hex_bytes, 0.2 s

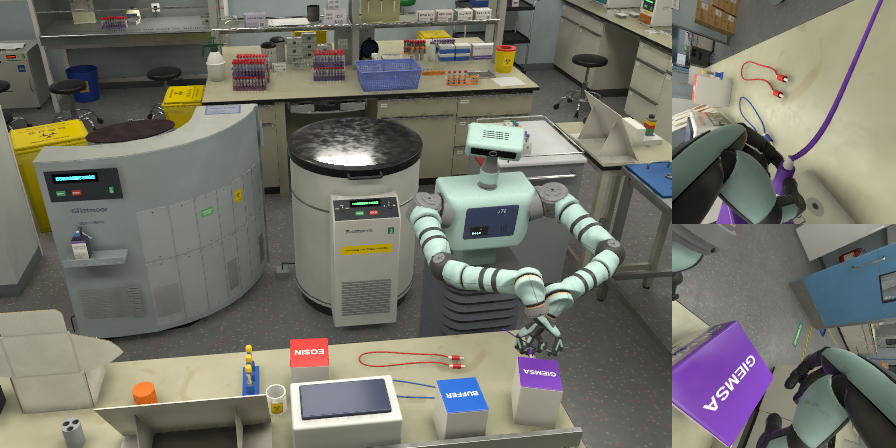R 555 1199 1340, -31 89 -34, 92 20 -33, 19, tips 14 17 91, 14 61 91, 5 37 62. L 575 1319 1467, 11 89 -45, 97 -20 -16, 3, tips 16 -28 89, 15 -49 91, 5 -38 52. Base. Camera 1427, -1 50 87, 100 1 0

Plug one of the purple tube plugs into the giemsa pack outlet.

8067F67F6800800800C0D8008008008008008008008008008047FD7F8800800800FFF800800800800800800800800800800800800
